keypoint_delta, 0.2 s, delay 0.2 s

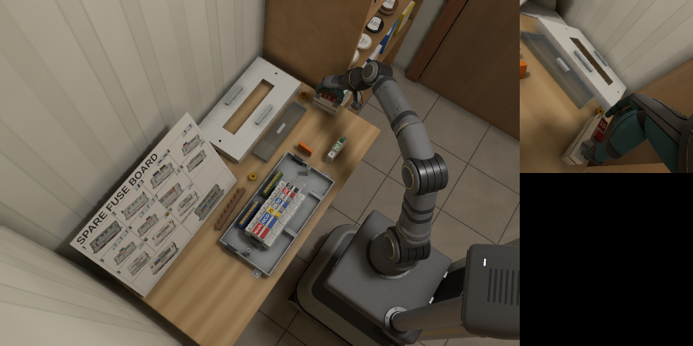R 242 1216 734, 0 100 0, -86 0 50, 38, tips 13 4 105, 12 74 105, 5 36 63. Base. Camera 1290, 2 93 37, 100 -3 0

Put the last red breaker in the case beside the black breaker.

R500511499500501501500500500t500499500i500500500m500500499 B500500500
